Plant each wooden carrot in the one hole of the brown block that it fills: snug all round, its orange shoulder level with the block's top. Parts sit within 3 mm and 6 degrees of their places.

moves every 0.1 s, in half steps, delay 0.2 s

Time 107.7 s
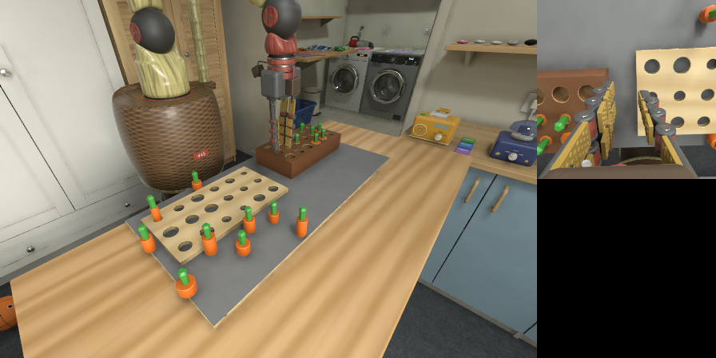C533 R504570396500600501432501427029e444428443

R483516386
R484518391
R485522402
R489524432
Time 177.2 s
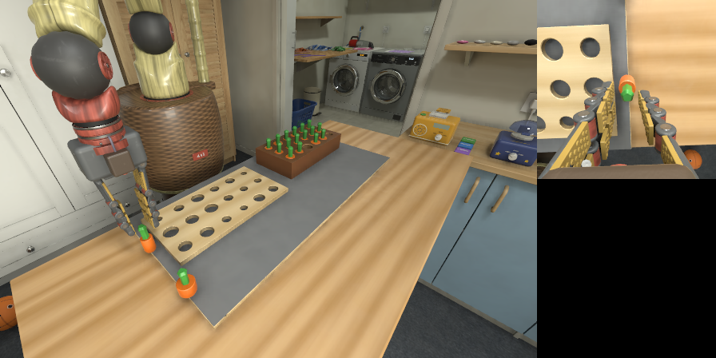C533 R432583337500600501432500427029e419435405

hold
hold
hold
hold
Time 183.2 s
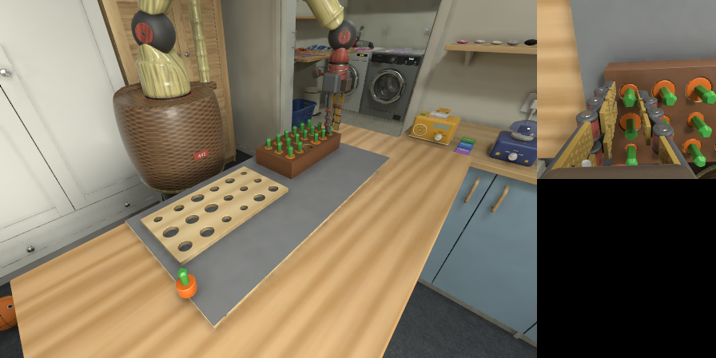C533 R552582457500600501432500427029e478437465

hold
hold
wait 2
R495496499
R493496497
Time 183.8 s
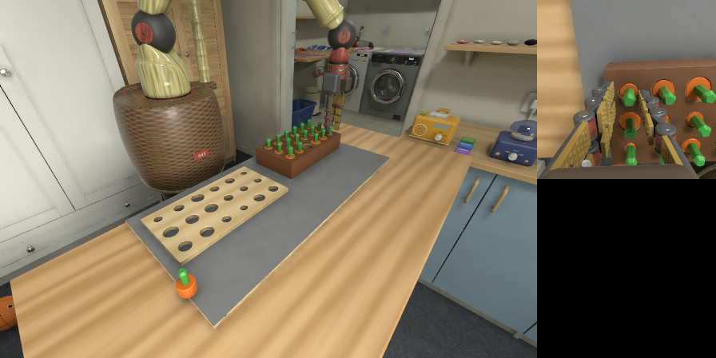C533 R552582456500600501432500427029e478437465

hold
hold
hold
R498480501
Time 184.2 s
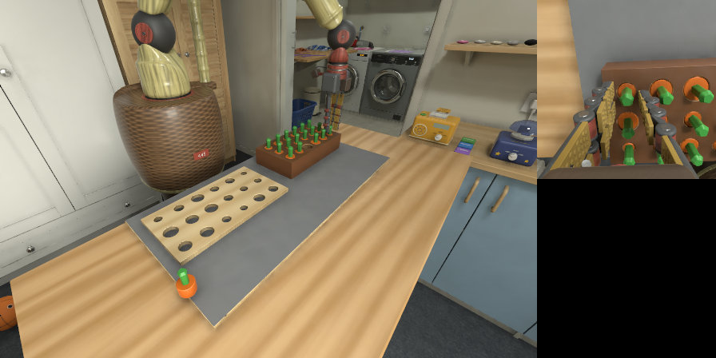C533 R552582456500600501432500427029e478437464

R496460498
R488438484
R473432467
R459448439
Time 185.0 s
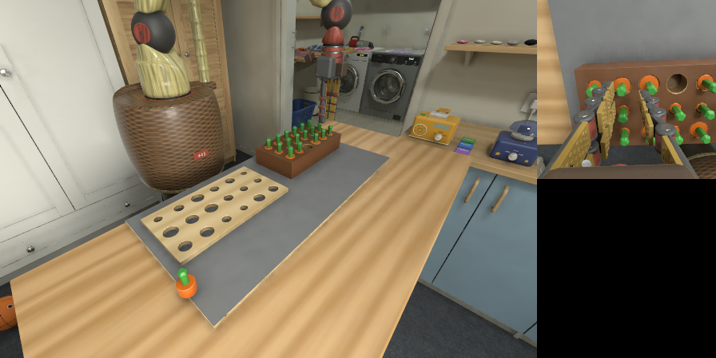C533 R542569442500600501432501427029e467428460

R438500404
R438500404
R437502402
R439500401
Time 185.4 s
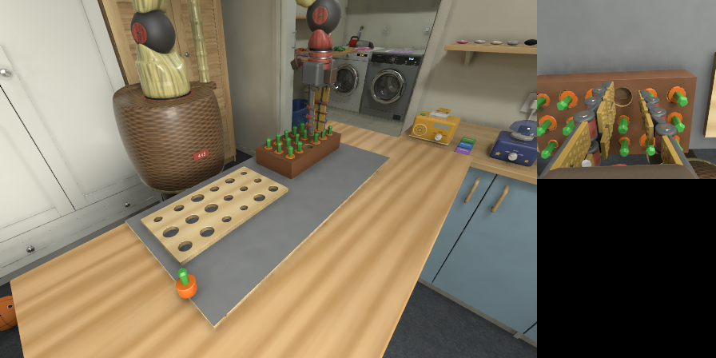C533 R530569422500600501432501427029e461425451

R440500403
R438500404
R438502404
R439502401
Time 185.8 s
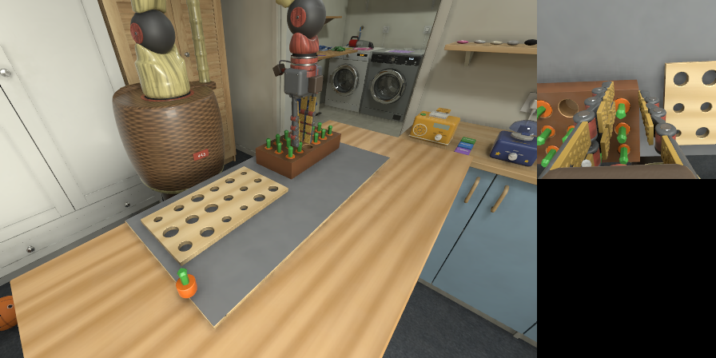C533 R517570402500600501432501427029e455425442

R439502401
R439500401
R440500403
R440502403497500502500
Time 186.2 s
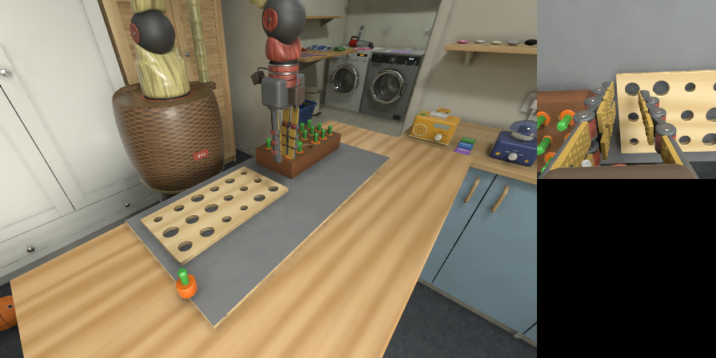C533 R506571385501600501432501427029e450426433

R438502404
R439500401
R439500401
R440502403
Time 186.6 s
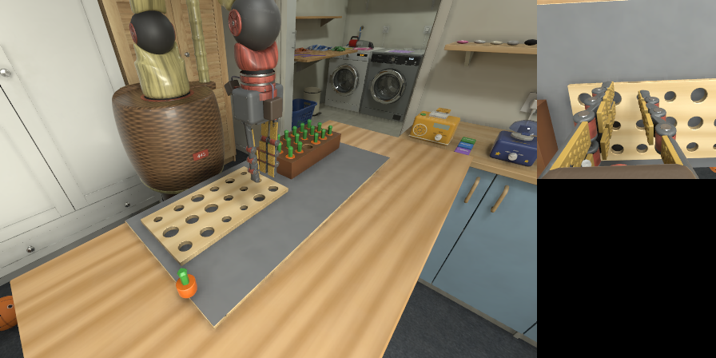C533 R493572365500600501432501427029e445428423

R440502403
R440500403
R440500403
R439502406
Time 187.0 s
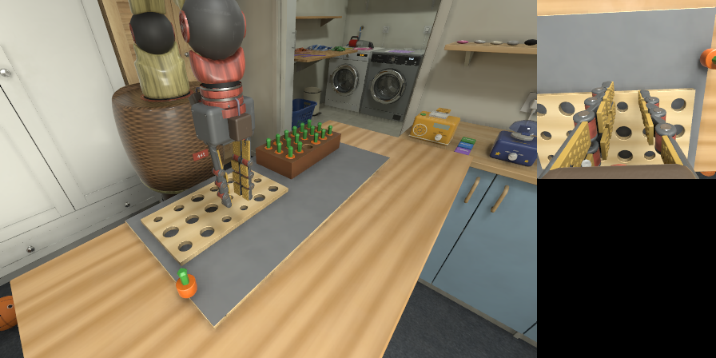C533 R478573342500600501432501427029e440432412

R441502405
R443506413
R450510420
R467520450
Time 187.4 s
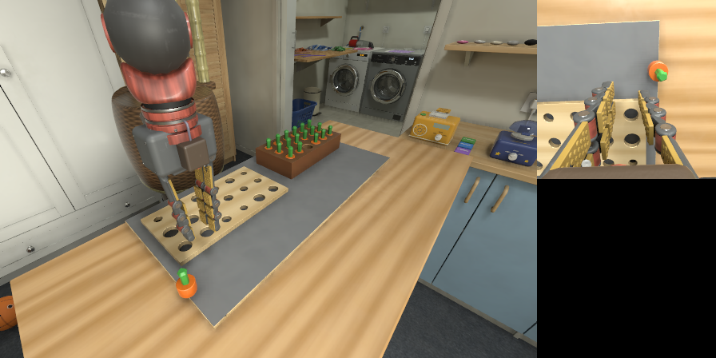C533 R465574322500600501432501427029e435438401

R486522476
R498514497
R500502504
hold
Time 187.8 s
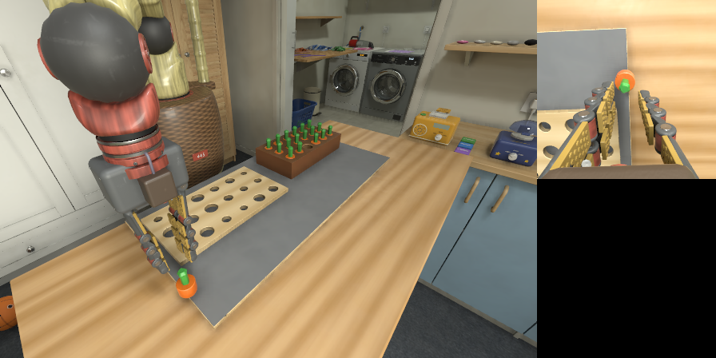C533 R459578312500600501432501427029e432445393

hold
hold
hold
R502498503
R503498505
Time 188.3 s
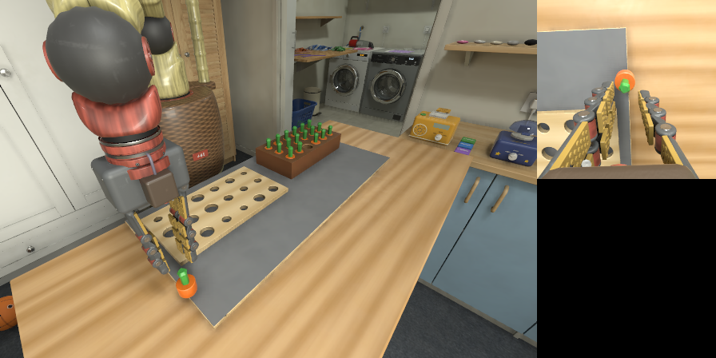C533 R459579312500600500432500427029e432445393

hold
hold
hold
R500508504
R500520504
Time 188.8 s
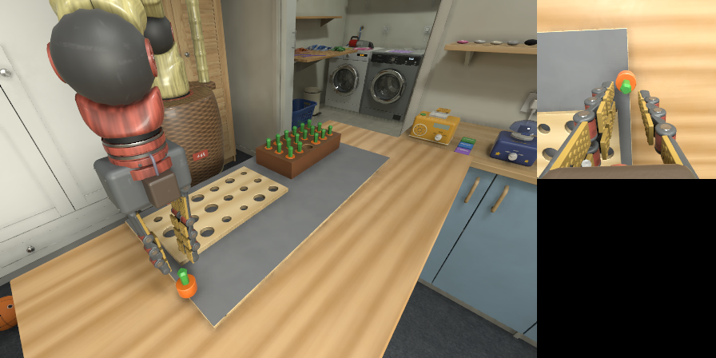C533 R459579313500600500432500427029e432445393

R499532505
R499532503500500500471
R500528504
R500520504
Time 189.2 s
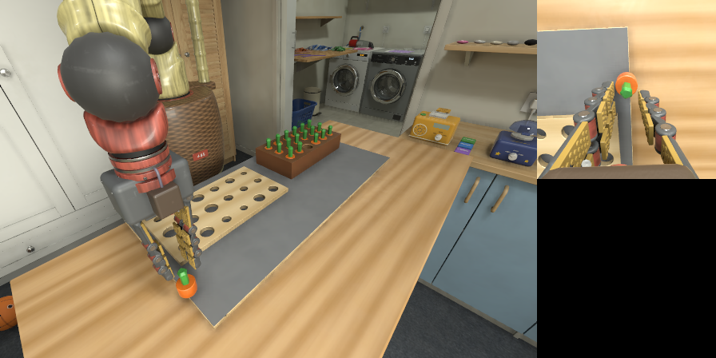C533 R459584313500600500432500427029e433448392

R499510503
hold
R499496503
hold
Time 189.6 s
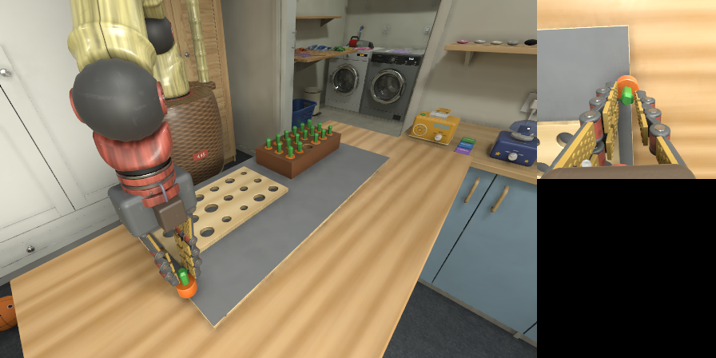C533 R459589313500600501432500427016e433451390

hold
hold
R499478503
R502460508
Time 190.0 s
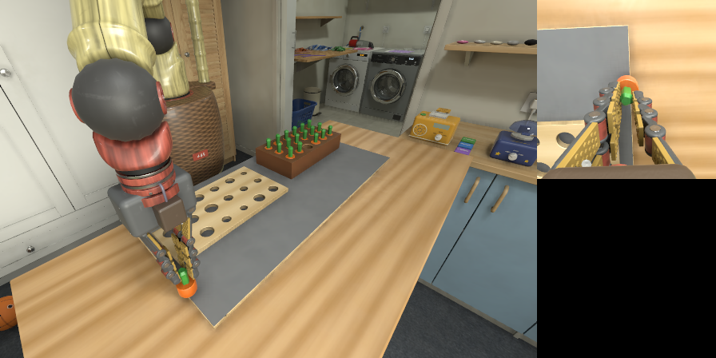C533 R459589313500600500432500427014e433451390

R515444528
R529444557
R543450579
R550466596
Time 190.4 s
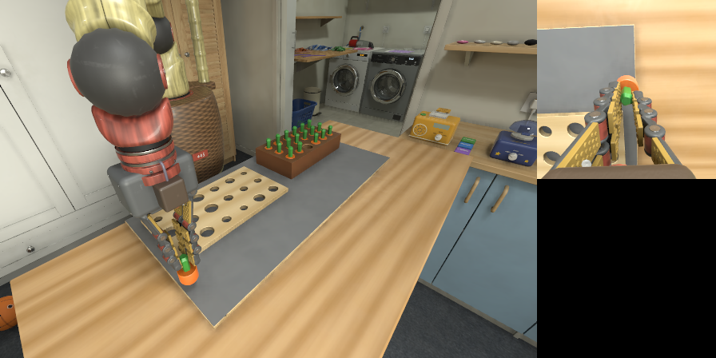C533 R461581317500600500432500427013e433446393

R553476601
R555480600
R553480601
R554480603
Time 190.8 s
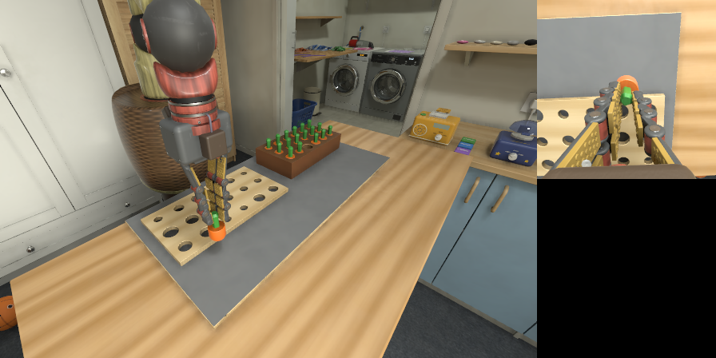C533 R472574336499600499432499427013e437436406

R554480603
R554480603
R554480603
R553480601
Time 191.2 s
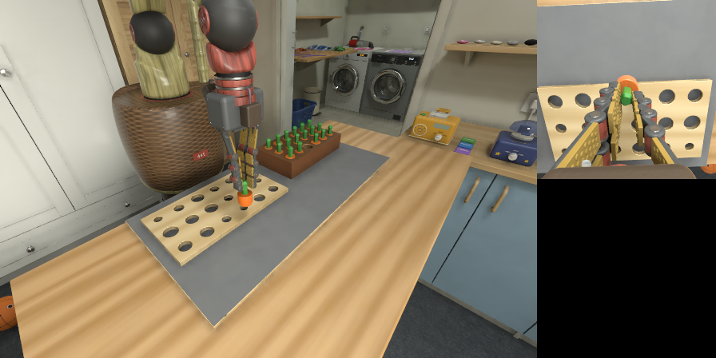C533 R485571356499600499432499427013e441429418

R553480601
R553480601
R553480601
R553480601
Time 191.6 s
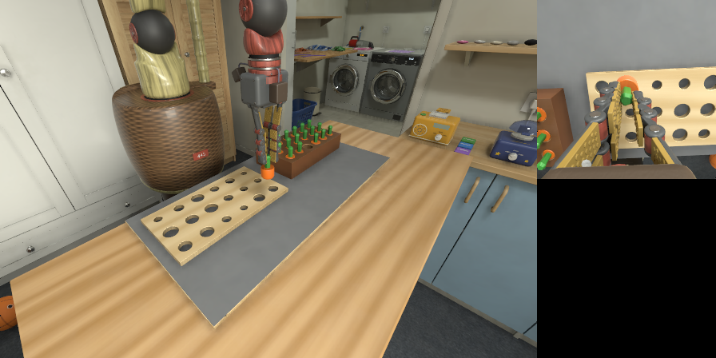C533 R497567377499600499432499427013e445424431

R553480601
R553480601
R552480599
R552480599
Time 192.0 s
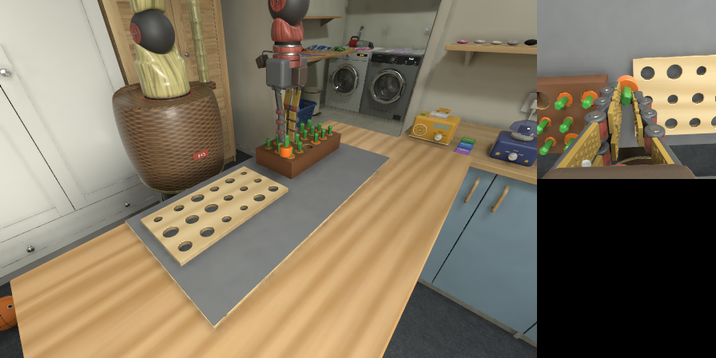C533 R509563398499600499432499427013e448420441

R555484600
R554490598
R548512588
R538534571
